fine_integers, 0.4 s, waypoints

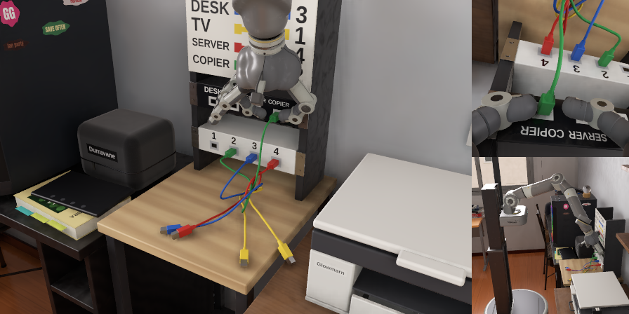R 670 -341 186, 42 14 -90, -25 97 3, 24, tips 0 -25 158, 30 113 166, 0 22 160, -30 115 165. Camera -58 -725 495, 76 49 -44, 54 -84 0
66985,-34114,18561,-3293,26661,1177,2421,0,-2541,15761,3034,11268,16627,0,2210,16012,-3035,11510,16502

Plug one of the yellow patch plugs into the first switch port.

65681,-34196,18876,-3286,26658,1172,2497,0,-2525,15769,3034,12480,15716,0,2219,16008,-3034,12499,15637
